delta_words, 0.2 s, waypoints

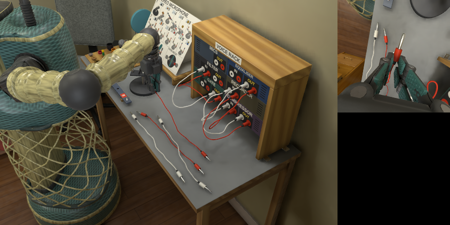R -89 861 1192, 3 100 -4, 85 0 53, 13. Camera 1827, -2 65 76, 100 3 0

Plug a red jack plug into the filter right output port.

R left 13 up 60 near 24 cw 1 tipleft 1 close 13
